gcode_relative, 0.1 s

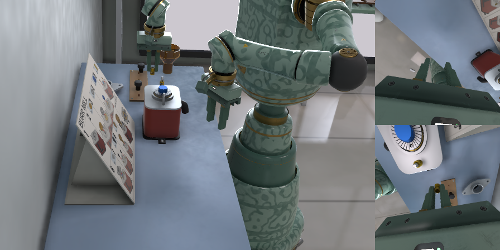R 428 -104 941, 0 0 -100, 97 -25 0, 13. L 376 318 985, 0 0 -100, 31 -95 0, 37. Base. Camera 878 1327 1677, -32 -78 -54, -94 33 8

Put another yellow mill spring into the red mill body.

T1 G91 G1 X0.5 Y19.2 Z11.5 A0.0 B0.0 C0.0 S0.1
